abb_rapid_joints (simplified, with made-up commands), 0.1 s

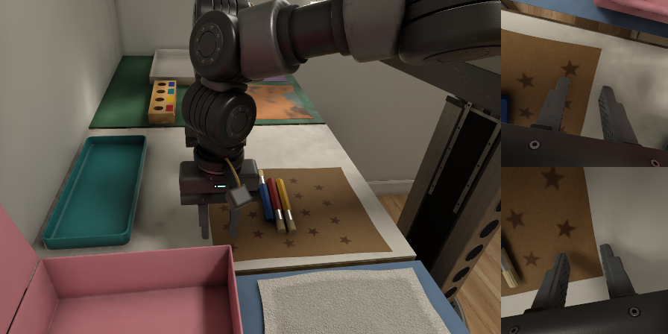R joints 96 11 -117 88 -64 7 -87, 544 -118 28, 0 0 -100, 96 -29 -1, 34. L joints 95 -3 -120 63 -65 18 52, 597 42 36, -1 0 -100, 96 -29 -1, 34. Torso joints 680. Base. Camera 741 424 441, -37 -73 -57, -91 42 6
T_ROB_R: MoveAbsJ [95.8,11.5,-116.9,87.8,-64.4,6.9,-86.5], v10, fine, tool0;
T_ROB_R: g_MoveTo 34.3;
T_ROB_L: MoveAbsJ [94.9,-3.4,-119.5,63.0,-65.0,17.9,52.1], v10, fine, tool0;
T_ROB_L: g_MoveTo 33.6;
Set_torso [680.3];
Set_base [0.0,0.0,0.0];

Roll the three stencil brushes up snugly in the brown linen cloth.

T_ROB_R: MoveAbsJ [94.2,11.5,-117.8,86.4,-63.2,5.7,-87.7], v150, fine, tool0;
T_ROB_L: MoveAbsJ [92.5,-3.9,-120.3,61.3,-63.6,16.5,51.6], v200, fine, tool0;
Set_base [0.1,0.0,0.0];
